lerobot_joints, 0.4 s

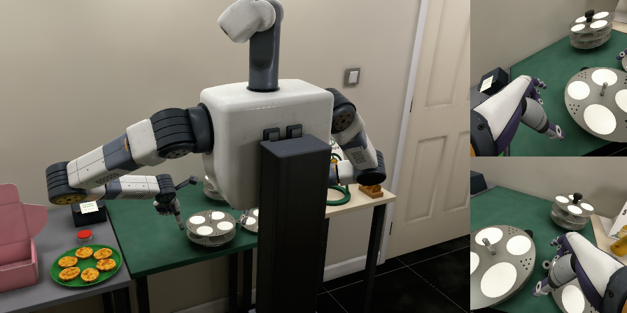R joints 15 45 -59 107 4 -43 85, 448 -126 70, 4 41 -91, 100 -9 0, 71, tips 15 -13 123, 15 104 124, 6 43 75, -10 40 64, -21 39 59. L joints 48 48 -94 113 8 -52 97, 452 114 105, 0 -26 -97, -100 3 0, 72, tips 15 12 123, 15 -105 123, 6 -44 74, -10 -41 64, -22 -39 59. Torso joints 892. Base. Camera -887 499 937, 84 -38 -39, -41 -91 1
{"right_j1.pos": 15.0, "right_j2.pos": 44.7, "right_j3.pos": -59.1, "right_j4.pos": 107.2, "right_j5.pos": 4.2, "right_j6.pos": -42.6, "right_j7.pos": 84.8, "right_grip.pos": 74, "right_thumb_x.pos": 15.1, "right_thumb_y.pos": -12.8, "right_thumb_z.pos": 122.8, "right_index_x.pos": 14.9, "right_index_y.pos": 103.9, "right_index_z.pos": 124.3, "right_middle_x.pos": 6.0, "right_middle_y.pos": 43.2, "right_middle_z.pos": 74.6, "right_ring_x.pos": -9.8, "right_ring_y.pos": 40.4, "right_ring_z.pos": 63.6, "right_little_x.pos": -21.2, "right_little_y.pos": 38.7, "right_little_z.pos": 59.4, "left_j1.pos": 47.9, "left_j2.pos": 47.7, "left_j3.pos": -94.1, "left_j4.pos": 112.7, "left_j5.pos": 7.9, "left_j6.pos": -51.9, "left_j7.pos": 97.2, "left_grip.pos": 75, "left_thumb_x.pos": 15.2, "left_thumb_y.pos": 12.4, "left_thumb_z.pos": 122.7, "left_index_x.pos": 15.2, "left_index_y.pos": -105.2, "left_index_z.pos": 123.4, "left_middle_x.pos": 6.5, "left_middle_y.pos": -43.6, "left_middle_z.pos": 73.8, "left_ring_x.pos": -10.3, "left_ring_y.pos": -41.3, "left_ring_z.pos": 63.8, "left_little_x.pos": -21.7, "left_little_y.pos": -39.1, "left_little_z.pos": 59.0, "t1.pos": 891.7, "forward.pos": 0.0, "left.pos": 0.0, "turn_left.pos": 0.0}

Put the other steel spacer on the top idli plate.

{"right_j1.pos": 15.0, "right_j2.pos": 44.8, "right_j3.pos": -58.8, "right_j4.pos": 104.8, "right_j5.pos": 4.8, "right_j6.pos": -39.5, "right_j7.pos": 84.7, "right_grip.pos": 75, "right_thumb_x.pos": 15.0, "right_thumb_y.pos": -12.2, "right_thumb_z.pos": 122.8, "right_index_x.pos": 15.1, "right_index_y.pos": 105.2, "right_index_z.pos": 123.6, "right_middle_x.pos": 6.0, "right_middle_y.pos": 43.3, "right_middle_z.pos": 74.2, "right_ring_x.pos": -9.8, "right_ring_y.pos": 40.4, "right_ring_z.pos": 65.7, "right_little_x.pos": -20.9, "right_little_y.pos": 38.7, "right_little_z.pos": 59.4, "left_j1.pos": 47.1, "left_j2.pos": 50.3, "left_j3.pos": -93.3, "left_j4.pos": 113.6, "left_j5.pos": 7.5, "left_j6.pos": -51.2, "left_j7.pos": 97.9, "left_grip.pos": 75, "left_thumb_x.pos": 15.2, "left_thumb_y.pos": 12.3, "left_thumb_z.pos": 122.8, "left_index_x.pos": 15.2, "left_index_y.pos": -105.5, "left_index_z.pos": 123.6, "left_middle_x.pos": 6.5, "left_middle_y.pos": -43.5, "left_middle_z.pos": 73.4, "left_ring_x.pos": -10.3, "left_ring_y.pos": -40.2, "left_ring_z.pos": 65.7, "left_little_x.pos": -21.0, "left_little_y.pos": -39.5, "left_little_z.pos": 58.4, "t1.pos": 891.7, "forward.pos": 0.0, "left.pos": -0.1, "turn_left.pos": 0.0}
